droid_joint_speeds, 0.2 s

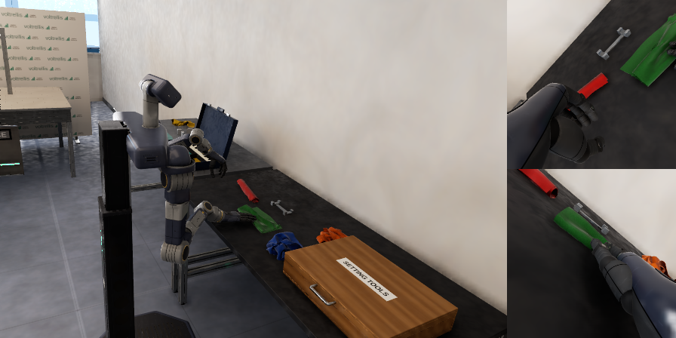R joints -97 -3 48 96 -47 -55 61, 447 15 813, 39 3 -92, 92 5 39, 30, tips 56 104 74, 27 144 97, 5 154 101, -18 145 97, -40 123 85. L joints 76 59 -73 122 54 -86 23, 433 265 1003, 0 0 -100, -99 15 0, 24, tips 15 -27 124, 21 -66 125, 4 -66 125, -13 -67 122, -27 -69 109. Torso joints 597. Base. Camera -312 -1577 1799, 43 83 -35, 90 -43 8

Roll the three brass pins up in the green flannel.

[0.09, 0.13, 0.09, -0.11, -0.01, 0.15, -0.13, 0.69, 0.000, 0.000, 0.000, 0.000, 0.000, 0.000, 0.000, 0.000, 0.000, 0.000, 0.000, 0.000, 0.000, 0.000, 0.000, 0.00, 0.00, 0.00, 0.00, 0.00, 0.00, 0.00, 0.74, 0.000, 0.000, 0.000, 0.000, 0.000, 0.000, 0.000, 0.000, 0.000, 0.000, 0.000, 0.000, 0.000, 0.000, 0.000, 0.000, 0.000, 0.000, 0.00]
